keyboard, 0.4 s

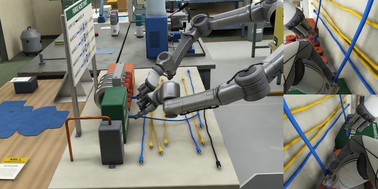R -51 671 1660, -76 65 4, -2 4 -100, 0, tips 17 41 136, 21 58 137, 7 47 75, -11 45 67. L -55 673 1436, -77 64 0, -4 -4 -100, 0, tips 16 -39 135, 18 -57 136, 6 -48 76, -11 -44 68. Base. Camera 724, -2 37 93, 100 5 0

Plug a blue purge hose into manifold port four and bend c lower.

R> a1 s3 thumb 0 5 -3 index 1 -4 -2 middle 0 0 -2 ring 0 0 -1 L> a1 w5 thumb 0 -5 -2 index 1 4 -2 middle 0 0 -2 ring 0 0 -1 B 1 0 0.0
